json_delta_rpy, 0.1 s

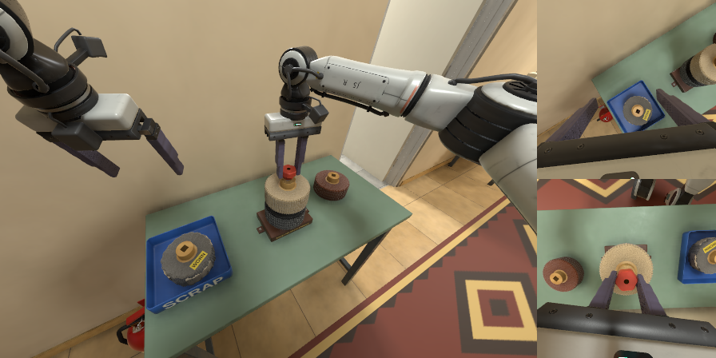R 547 -114 232, -1 0 -100, -17 98 0, 43. L 486 216 318, 36 -2 -93, -6 -100 -1, 127. Base. Head -7 41. Camera 154 -10 553, 75 -9 -66, -12 -99 0

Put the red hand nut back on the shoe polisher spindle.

{"right": {"position": {"x": 0.0, "y": 0.2, "z": -1.3}, "rotation": {"roll": 0.0, "pitch": 0.0, "yaw": -2.0}, "grip": 0.25}}
